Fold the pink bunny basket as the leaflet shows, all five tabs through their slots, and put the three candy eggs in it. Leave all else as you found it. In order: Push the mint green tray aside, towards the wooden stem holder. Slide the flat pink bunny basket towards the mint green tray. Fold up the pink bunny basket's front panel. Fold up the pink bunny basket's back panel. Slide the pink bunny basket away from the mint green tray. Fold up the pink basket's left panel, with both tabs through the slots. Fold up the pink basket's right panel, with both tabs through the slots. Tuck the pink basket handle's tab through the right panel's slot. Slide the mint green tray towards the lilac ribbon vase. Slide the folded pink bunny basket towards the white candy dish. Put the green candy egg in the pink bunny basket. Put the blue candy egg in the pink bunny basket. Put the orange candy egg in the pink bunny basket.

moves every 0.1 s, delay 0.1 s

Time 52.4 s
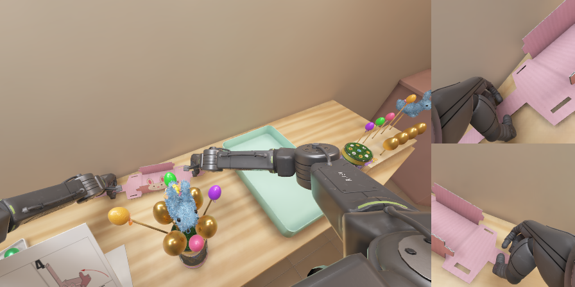C546 R475664366470595492476500597005t515527590i515552592m505536562r492534556l482533550e558592318 L399669347500600500527500404016t514481591i514442591m505464558r491465551l482466546e396578266 E479546

hold
hold
hold
hold
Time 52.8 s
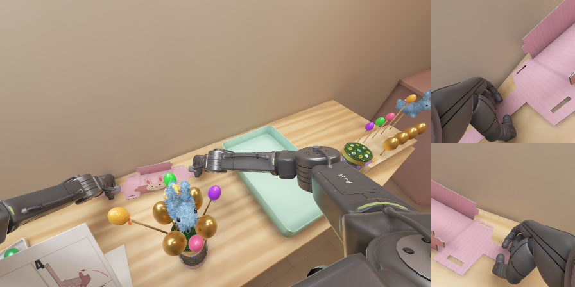C546 R476666367467594491475500597006t515526590i515552592m505536562r492534556l482533550e558594317 L398670346500600500528500404016t514481591i514442591m505464558r491465551l482466546e396578266 E479546

hold
hold
R500499498
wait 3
R488484498502499494500t499494501i499505500
R474469498503498488500t499489500i498511500
R458464499504497484500e455479516
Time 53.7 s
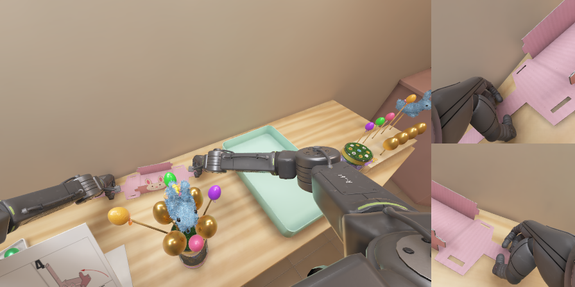C546 R475665367469595492475500597007t515525591i515554592m505536562r492534556l482533550e558593317 L398670346500600500528500404016t514481591i514442591m505464558r491465551l482466546e396578266 E479546

R450469501505498482500e439480513 Le503498503
R444478504505499482500
R444486506505500483500
R454497506504500487500
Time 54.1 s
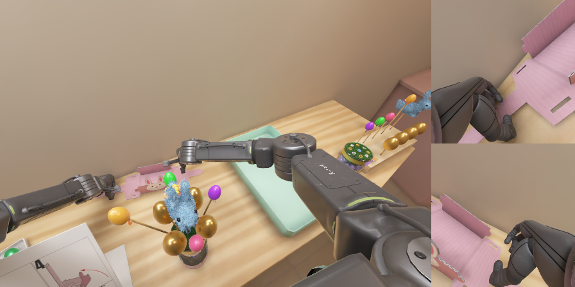C546 R461655367487599496472500596022t514516590i513563592m505536562r492534556l482533550e541587321 L398670346500600500528500404016t514481591i514442591m505464558r491465551l482466546e397578266 E479546

R468507505503500491500
R483515502
R494519500
R500515498
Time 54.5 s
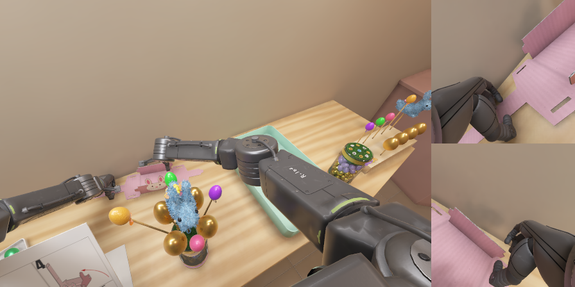C546 R448657370500600499472501596022t514516591i513563592m505536562r492534556l482533550e520588316 L398670346500600500528500404016t514481591i514442591m505464558r491465551l482466546e397578266 E479546

R503508496
R503503494
R503500493
hold
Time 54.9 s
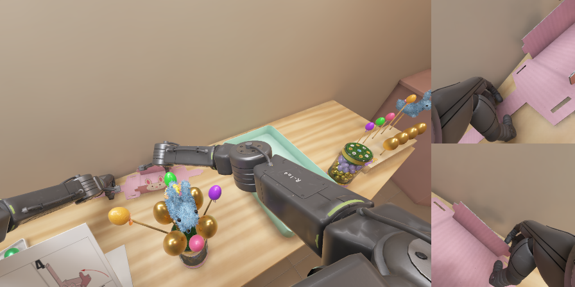C546 R448660369500600500472500596022t514516591i513563592m505536562r492534556l482533550e519589315 L398670346500600500528500404016t514481591i514442591m505464558r491465551l482466546e397578266 E479546

hold
R501498501
R500495503
R500483502
